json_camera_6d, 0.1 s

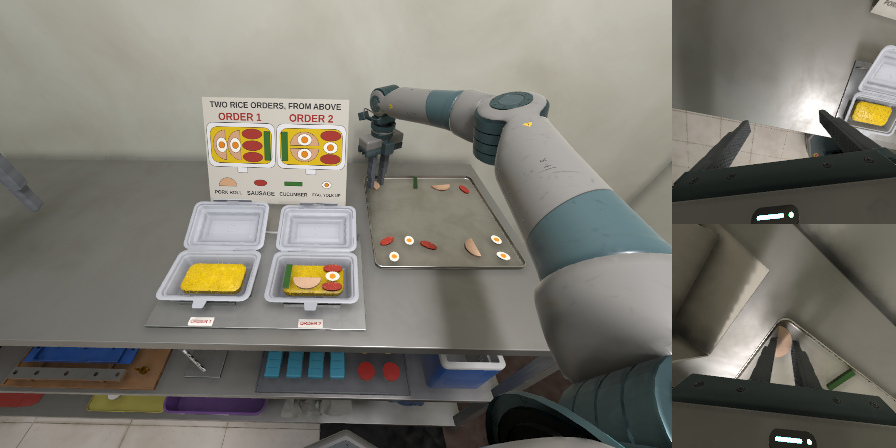R 132 -139 879, -1 72 69, 88 -33 35, 28. L -596 -22 446, 0 72 69, 95 -22 24, 128. Base. Head -19 44. Camera 1347, 0 -72 -69
{"right": {"position": [0.132, -0.139, 0.879], "rotation": [-0.481, -0.609, 0.631, 0.877, -0.328, 0.351], "gripper": 0.028}, "left": {"position": [-0.596, -0.022, 0.446], "rotation": [-0.325, -0.654, 0.683, 0.946, -0.224, 0.236], "gripper": 0.128}, "base": [0.000, 0.000, 0.000], "head": [-0.330, 0.762]}

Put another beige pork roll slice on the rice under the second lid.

{"right": {"position": [0.132, -0.139, 0.879], "rotation": [-0.480, -0.609, 0.631, 0.877, -0.328, 0.351], "gripper": 0.025}, "left": {"position": [-0.596, -0.022, 0.446], "rotation": [-0.325, -0.655, 0.682, 0.946, -0.224, 0.236], "gripper": 0.128}, "base": [0.000, 0.000, 0.000], "head": [-0.329, 0.762]}
